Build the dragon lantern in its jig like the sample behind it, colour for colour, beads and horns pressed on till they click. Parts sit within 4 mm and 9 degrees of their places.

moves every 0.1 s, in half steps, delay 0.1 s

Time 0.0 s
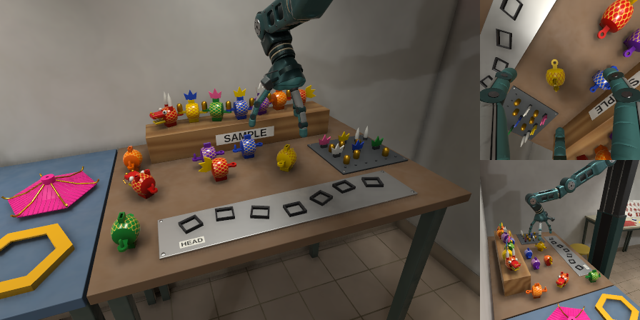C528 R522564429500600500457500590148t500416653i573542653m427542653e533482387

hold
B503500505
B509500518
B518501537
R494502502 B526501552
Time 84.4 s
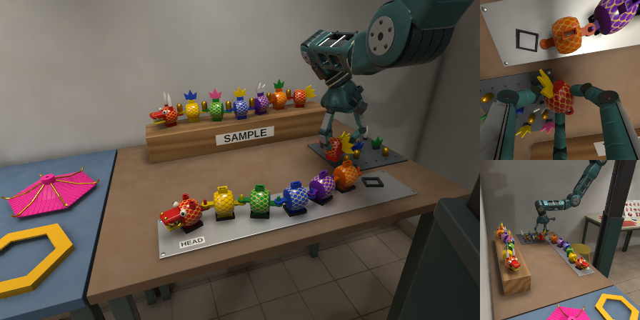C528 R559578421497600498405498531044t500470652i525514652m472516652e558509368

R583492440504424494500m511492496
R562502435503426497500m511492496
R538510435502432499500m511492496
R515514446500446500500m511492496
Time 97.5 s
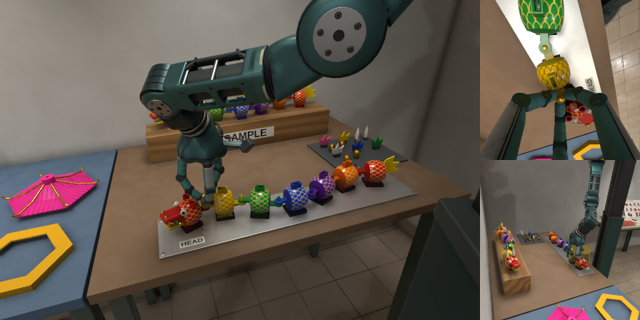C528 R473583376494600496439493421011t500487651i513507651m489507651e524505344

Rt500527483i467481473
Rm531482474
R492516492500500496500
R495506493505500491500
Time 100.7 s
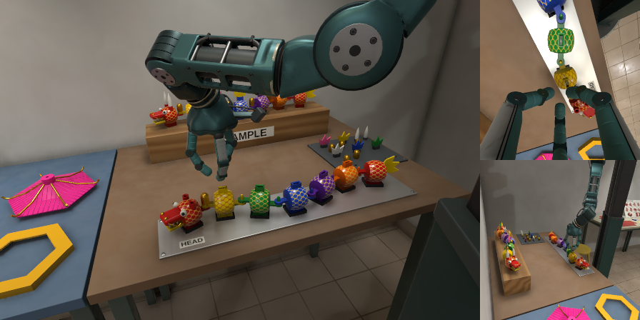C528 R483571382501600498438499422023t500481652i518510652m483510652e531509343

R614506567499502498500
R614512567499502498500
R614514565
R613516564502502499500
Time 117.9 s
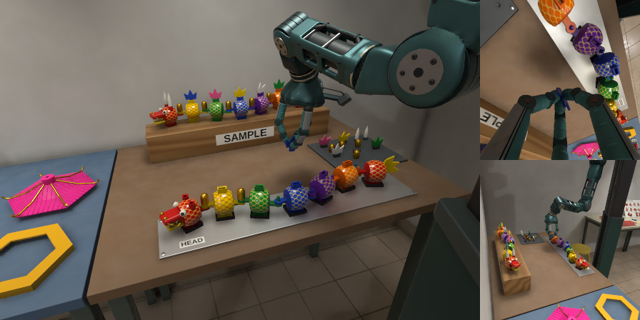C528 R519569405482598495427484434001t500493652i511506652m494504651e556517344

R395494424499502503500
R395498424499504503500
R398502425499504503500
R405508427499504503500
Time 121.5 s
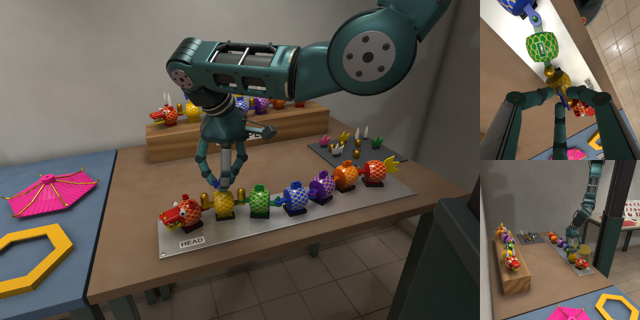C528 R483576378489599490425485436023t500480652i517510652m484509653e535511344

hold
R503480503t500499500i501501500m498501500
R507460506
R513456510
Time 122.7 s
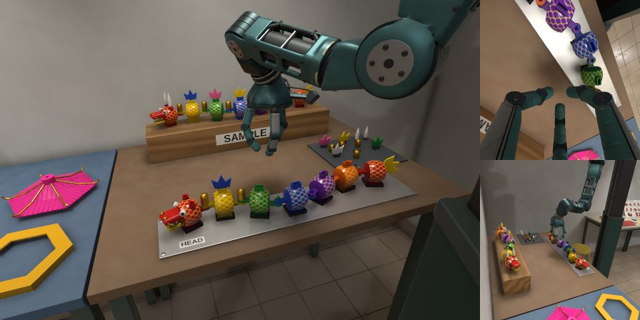C528 R511568402494599491427489432025t500479652i518511652m482511653e547514348

R595518584505498496500
R595516584505496496500
R597516583505496496500
R597518583505496496500
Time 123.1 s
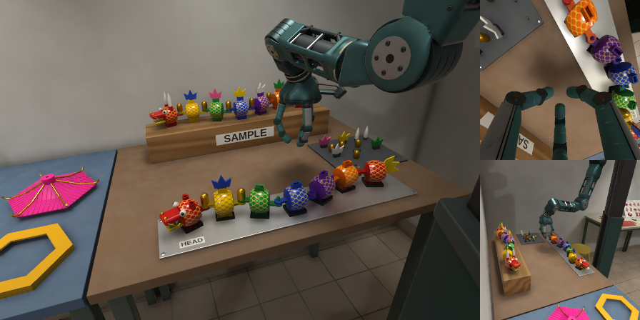C528 R532572420496600493429492430025t500479652i518511652m482511653e553514353

R596518581507496495500
R596518581
R596520581506496498500
R594522580507494497500
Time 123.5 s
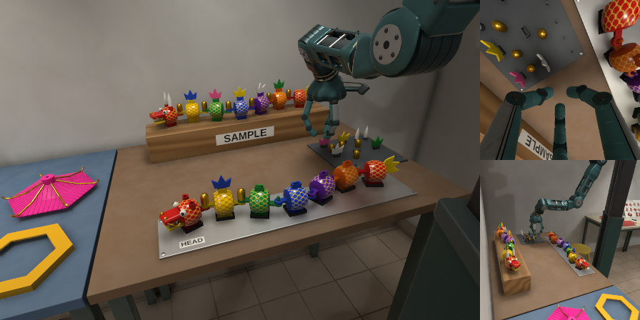C528 R553576437499600495430496429025t500479652i518511652m482511653e558511363

R589524574507496497500
R569520558506496500500
R546516537
R520508518504498498500
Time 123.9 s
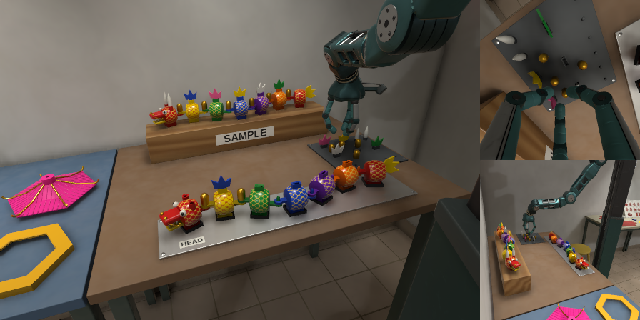C528 R570581451499600499433499426025t500479652i518511652m482511653e564505375

R505502507
hold
hold
hold
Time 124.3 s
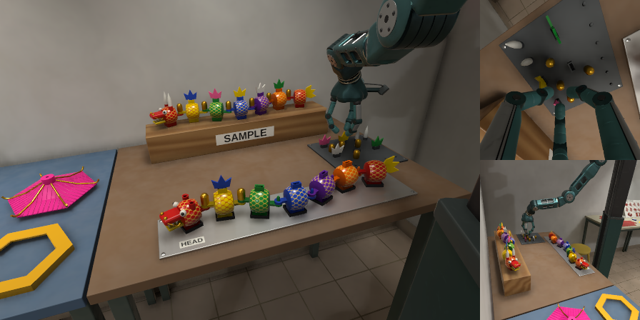C528 R572581453500600500433500426025t500479652i518511652m482511653e565504377

hold
hold
R497516499
R497532497
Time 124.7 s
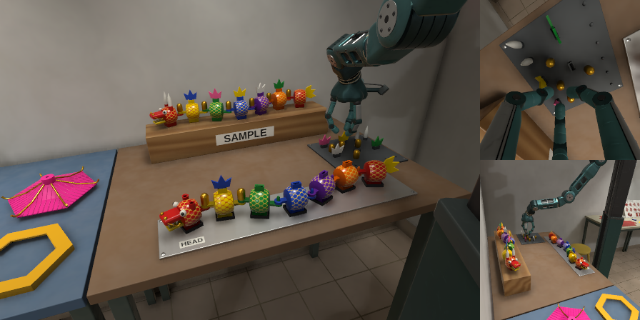C528 R572582453500600500433500426025t500479652i518511652m482511653e565504377

R497538499
R498538501
R500532500
R500522500501500502500
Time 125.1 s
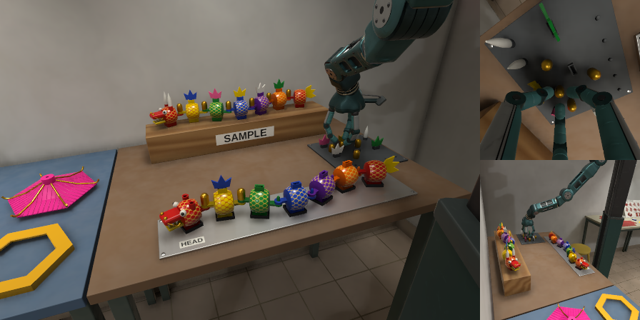C528 R571590452500600500433500426025t500479652i518511652m482511653e564501381

hold
hold
R500500500
hold
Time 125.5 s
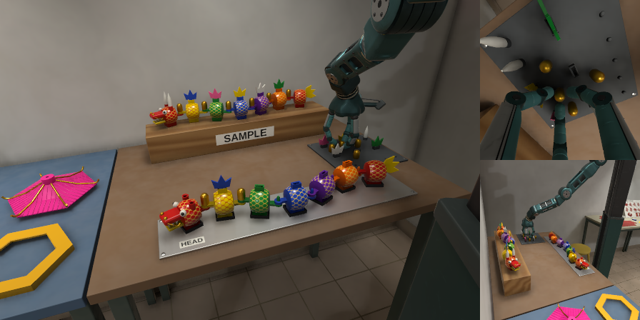C528 R571592452500600500433500426025t500479652i518511652m482511653e564498384

hold
Rt500502500i498499500m503498500
Rt500504500i496498500m505497500
Rt500504500
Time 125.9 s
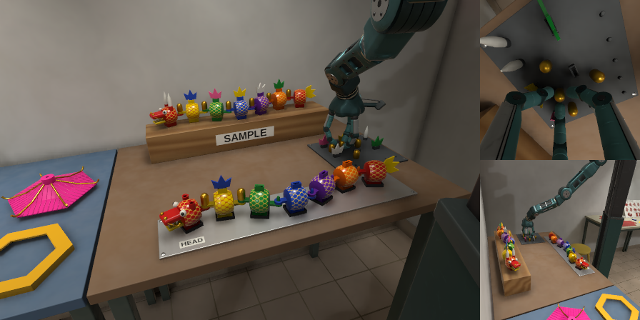C528 R571592452500600500433500426023t500480652i518510652m483510653e564498384

Rt500504500i496497500m505497500
Rt500504500i496497500m505497500
Rt500502500i498499500m503498499
Rt500505497i492496496m508495495
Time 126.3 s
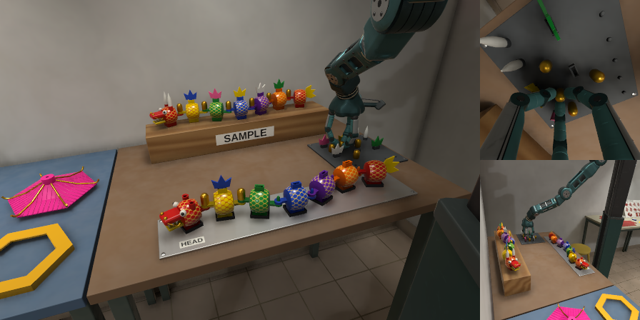C528 R571592452500600500433500426015t500484653i514508653m487507654e564498384

Rt500511494i485491491m515491490
Rt500516491i479488486m520488486
Rt500515492i480489487
hold
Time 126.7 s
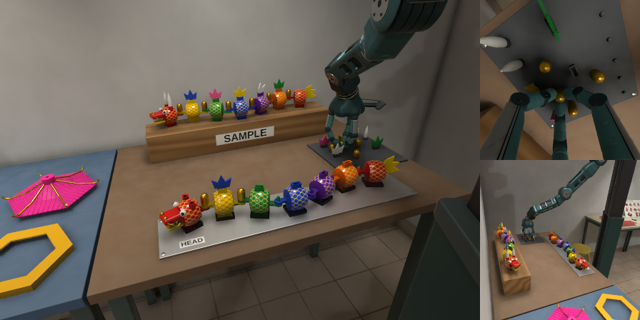C528 R571592452500600500433500426012t500485652i513508652m489507652e564498384

Ri481489488m519489488
hold
hold
hold
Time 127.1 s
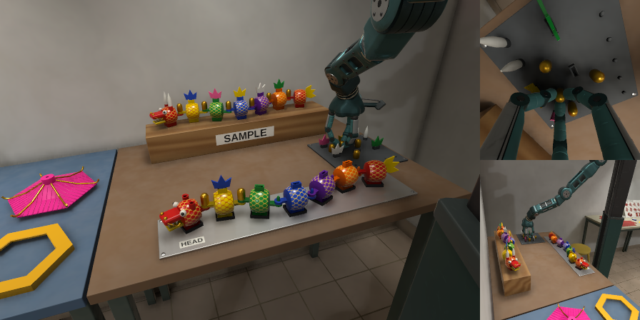C528 R571592452500600500433500426012t500485652i513507652m489507652e564498384

hold
hold
hold
hold
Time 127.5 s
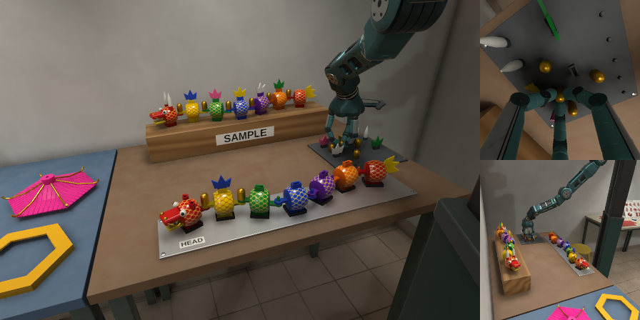C528 R571592452500600500433500426012t500485652i513507652m489507652e564498384

hold
R500480500
R497460499499498498500
R484448483499492498500
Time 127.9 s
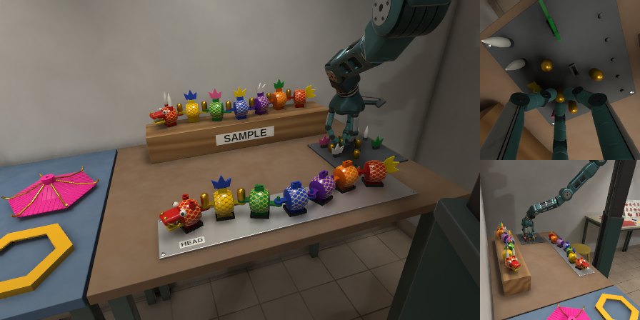C528 R571589453500600500433500426012t500485652i513507652m489507652e564500382

R470442469500486496500
R454444452500480496500
R436448435498476496500
R425458418497474499500
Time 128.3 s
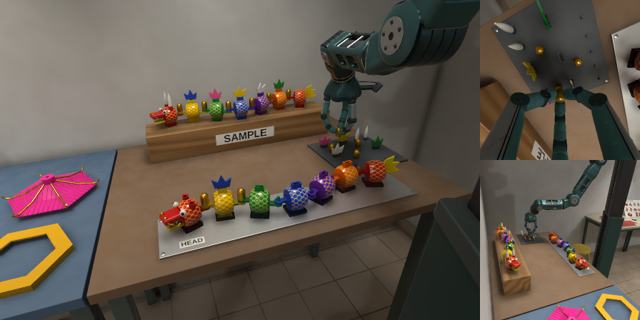C528 R564577445503600501442502419012t500485652i513507652m489507652e563509368

R419468410498474501500
R418476406498474501500
R420482406498474501500
R420488406498476501500
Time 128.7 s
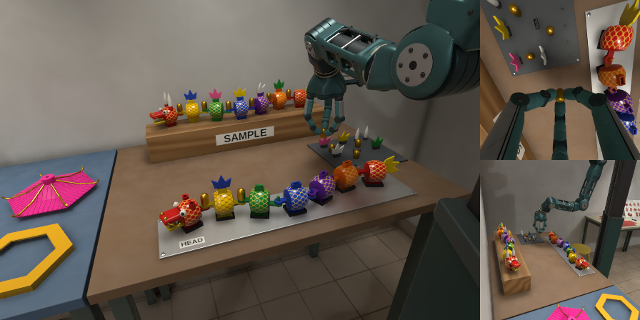C528 R547570426503600501459502409012t500485652i513507652m489507652e561516350

R421492403496476502500
R421494403497474503500
R423496402497474503500
R426502399497472503500
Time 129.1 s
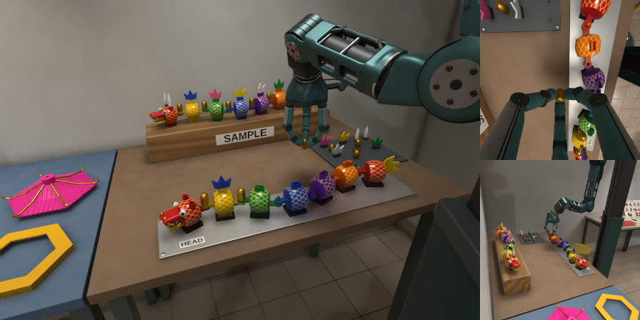C528 R530568405502600500476501403012t500485652i513507652m489507652e563519336

R429508395497472503500
R436518399497472503500
R448532405499470503500i482488488m518489488
R465540426499474503500i482488488m518489488
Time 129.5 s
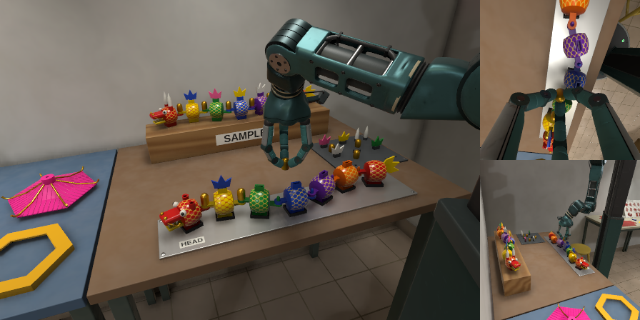C528 R516570384501600500497500400012t500485652i513507652m489507652e568519329

R483542455499484503500i482488487m518489488
R494532481i482488487m518489488
R498516494499498503500i482488488m518489488
R499504498i482488488m518489488
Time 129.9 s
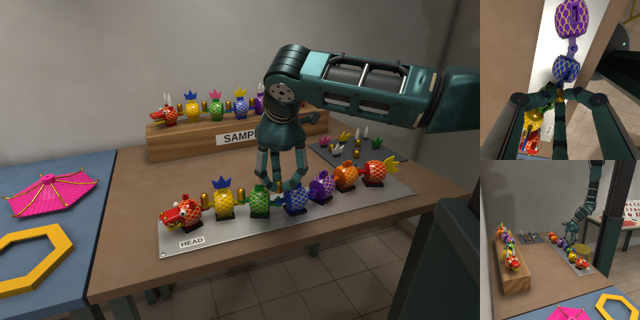C528 R512577375500600500507500400012t500485652i513507651m489507652e572519326

Ri482488488m518489488
Ri482488488m518489488
Ri482488488m518489488
Ri482488488m518489488
Ri482488488m518489488
Ri482488488m518489488
Ri482488488m518488488
Ri482488488m518488488
R501504502t500522487i474483480m526484480
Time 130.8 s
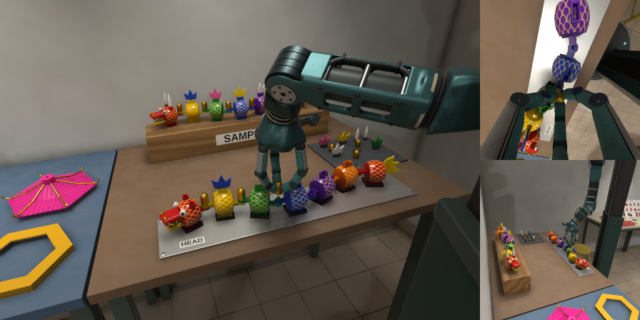C528 R512578375499600500508500400012t500485652i513507652m489507652e572519326

R502510504498500501500t500526483i469480474m531481473
R502514504i468480473m532481473
R499518503t500526483i469480473m532481473
R498520501499500503500i469480473m531481473
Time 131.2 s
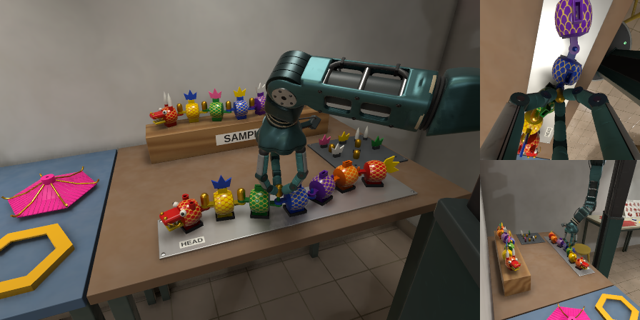C528 R513580376499600499508499400011t500486651i513507651m489506652e572519326

R497520499500500506500i469480473m531481473
R497518499502500510500i469480473m531481473
R496518500503500512500i469480474m531481474
R492524501500500511500i469480474m531481474
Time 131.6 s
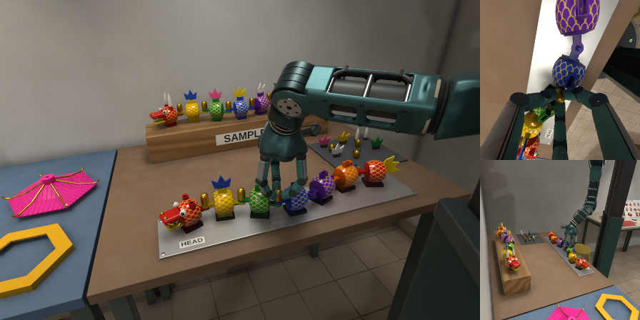C528 R512583376494600500508500400011t500486651i513507651m489506651e573519325

R487528501m532481472
R486530502
hold
R490522502497500499500
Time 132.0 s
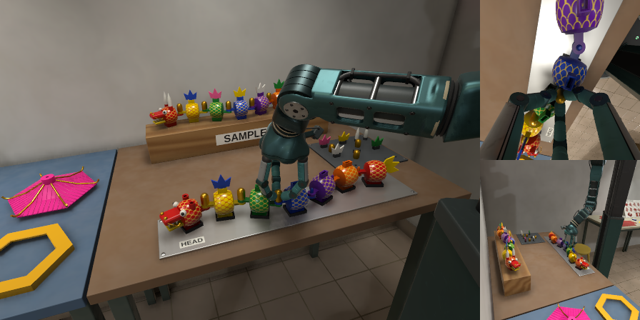C528 R512584376491600500508501400010t500486650i513508650m490506650e574519325

R494510500497500493500
R498500501497500488500
R500492500498500490500
R502488499500500494500
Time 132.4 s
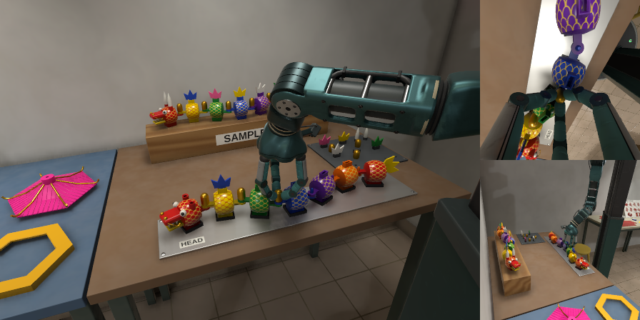C528 R512583376496600499508499400011t500486650i513507650m490506651e573519326

R504492498498500496500
R504496498
R502498499
hold
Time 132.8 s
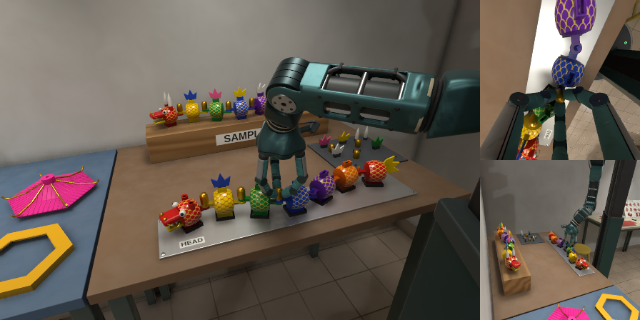C528 R513582375499600498508498400011t500486651i513507650m489506651e572519326

hold
hold
hold
hold
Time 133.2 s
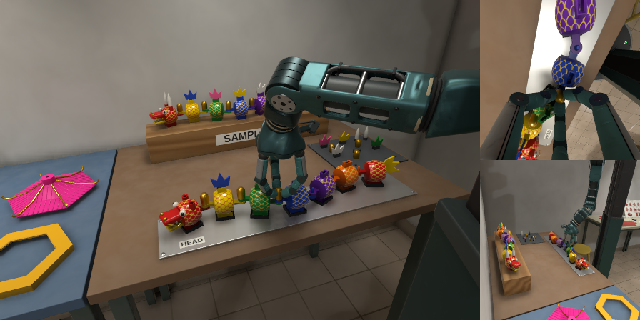C528 R512582375499600498508498400011t500486651i513507650m489506651e572519326

hold
Rt500525485i469482476m531482475
R500504500t500512494i484491491m516490490
R500508500t500499500i499500500m501500500
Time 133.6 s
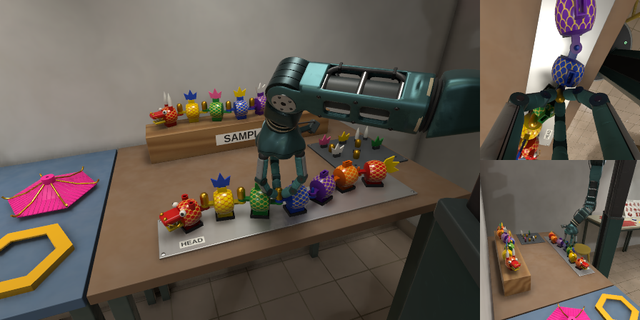C528 R512582376499600498508498400011t500486651i513507651m489506651e572519326

R500508500i501500500m499500500
Rt500499499
Ri500500499m500500499
hold
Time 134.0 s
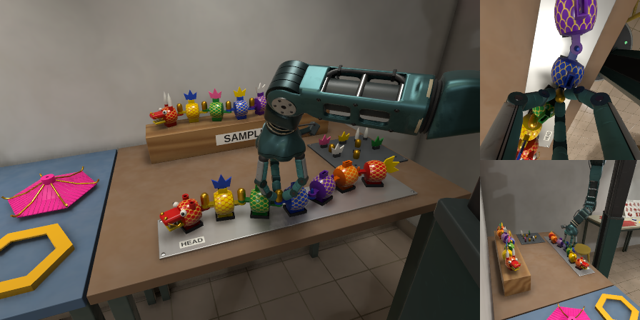C528 R513583375499600498508498400016t500483651i515508651m488507652e572519326

Rt500501500
hold
Ri499499500
Rt500501500
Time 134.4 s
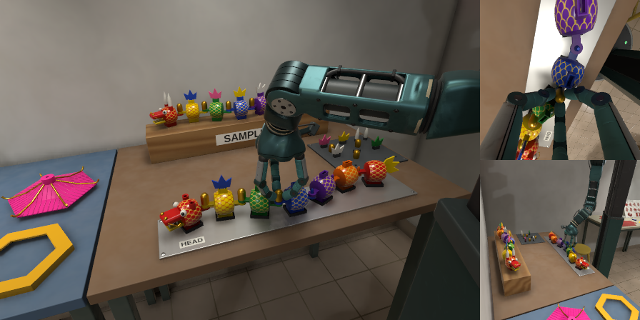C528 R512583375499600498508498400016t500483651i515509651m487507651e572519326

Rm501499500
Ri498499499
hold
Rt500502499
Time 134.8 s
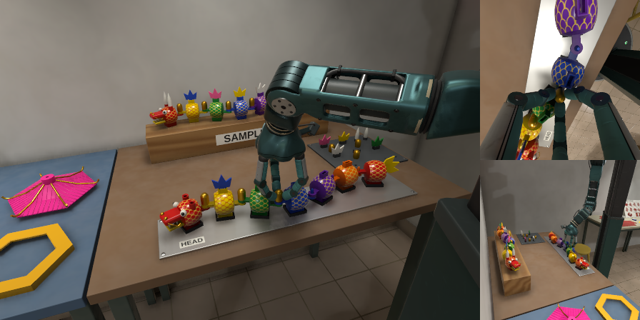C528 R512583375499600498508498400016t500483651i515508651m487507651e572519326

Rm502499499
hold
hold
Ri498499499
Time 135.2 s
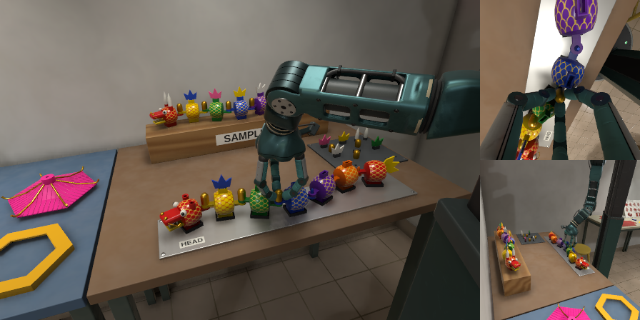C528 R512583375499600498508498400015t500483651i515508651m488507651e572519326

hold
hold
hold
R501480502t500501499
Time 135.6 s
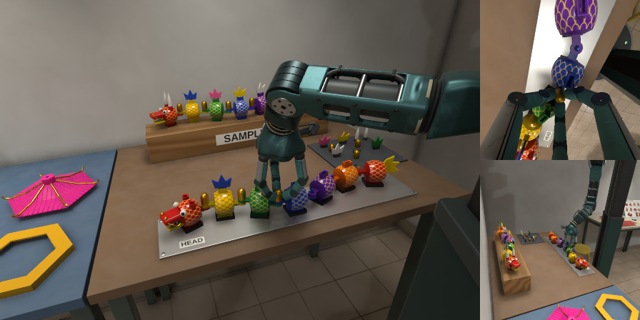C528 R512583375499600498508498400015t500483651i515508651m488507651e572519326

R503460503t500500499i499500499m501500499
R514450514500506500500t500500499
R530450526499512498500i500500499
R554458551498518496500t500498501i502501501m496502500
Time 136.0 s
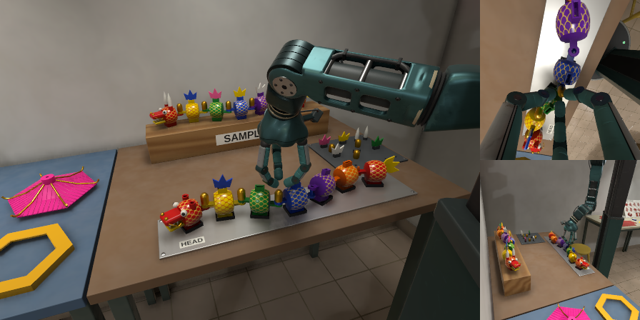C528 R514575378499600498505498400014t500483650i514508650m488507651e572519326

R574470573500524496500t500497502i503502502m495503501
R585486586501528497500t500497502i503502502m495503502
R591500588501528497500i503502502
R591512588501526497500t500498501i502501501m498501501
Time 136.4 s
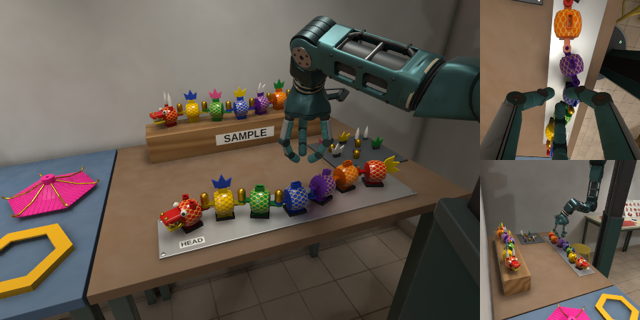C528 R530570393500600498487498401022t500481652i516510652m483510652e571519326

R590518586503526497500
R591522588503526497500
R592524587503526497500
R592526585504524498500
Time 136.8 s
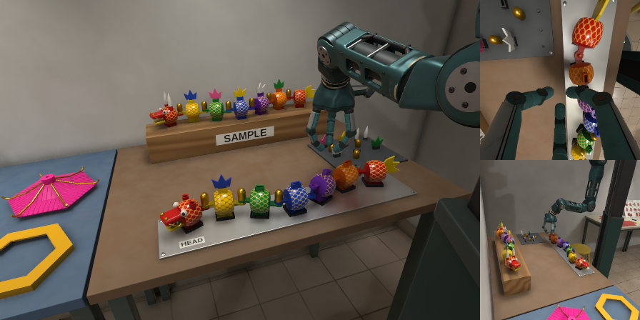C528 R550573411501600498468498405025t500479653i518510652m482510652e567519332

R592526585504524498500
R590526582502526499500
R583524576503524501500
R566520559503520501500
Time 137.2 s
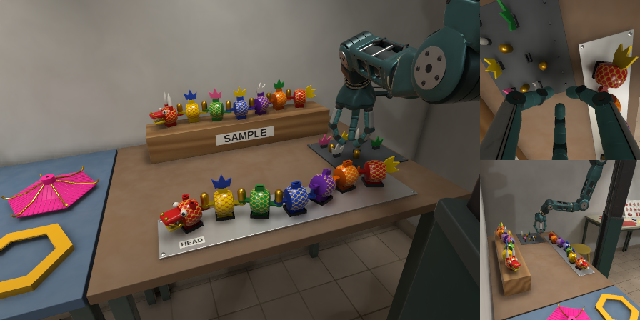C528 R569579429500600499451499413025t500479653i518510652m482510652e566517347

R543514541502514499500
R522508521
hold
R500500500502500499500
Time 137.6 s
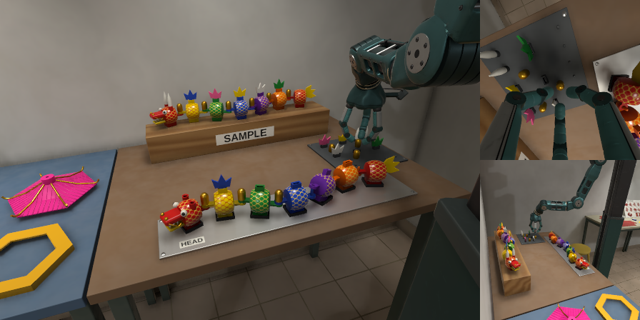C528 R578582436500600499444499417025t500479653i518510652m482510652e568514357

hold
hold
hold
hold
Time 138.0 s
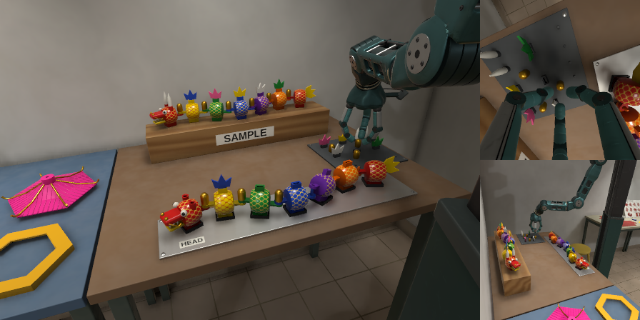C528 R578582436500600500444500417025t500479653i518510652m482510652e568514356

hold
R497516499
R497532497
R497540499
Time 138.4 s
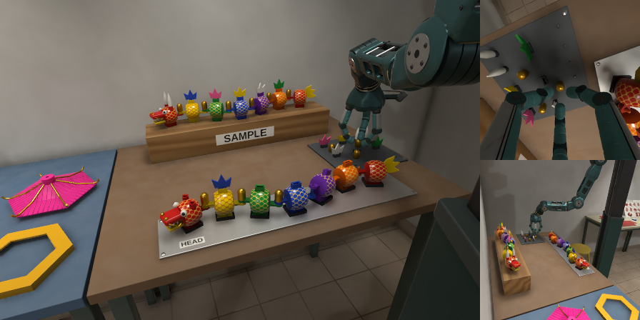C528 R577584436500600500444500417025t500479653i518510652m482510652e568514357

R498538501
R500530500
R500522500
hold
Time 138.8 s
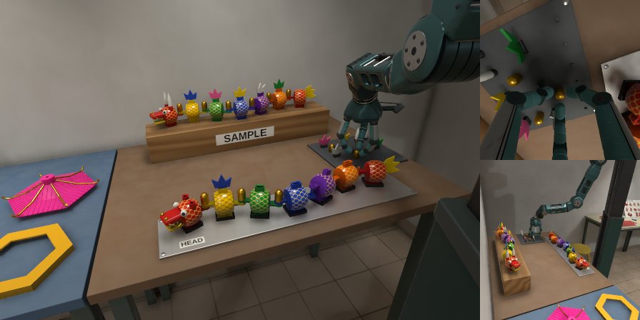C528 R577591436500600500444500417025t500479653i518510652m482510652e568514359

R500502500
hold
hold
Rt500505500i496498500m504498500
hold
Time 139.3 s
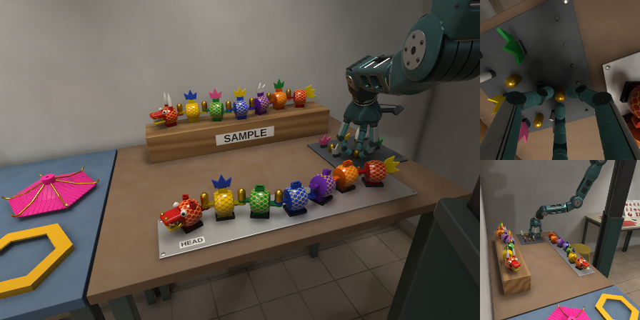C528 R577592436500600500444500417025t500479653i518510652m482510652e568513359

Rt500505500i496498500m504498500
Rt500505500i496497500m504497500
Rt500505500i496497500m504497500
Rt500503498i496498498m503498498
Rt500508495i489494493m511494493
